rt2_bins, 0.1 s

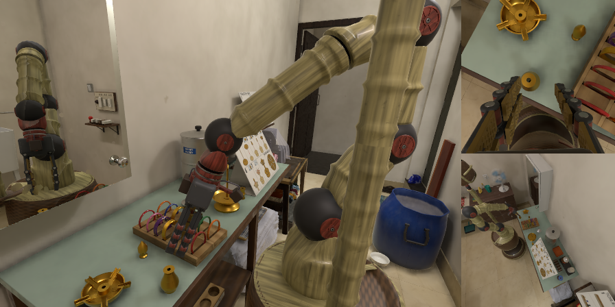R 329 169 135, 34 17 -93, 46 -89 1, 48. Base. Camera 8 547 501, 42 -86 -29, -89 -45 2

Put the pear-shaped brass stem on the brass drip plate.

0 127 130 127 128 128 132 147 128 128 128
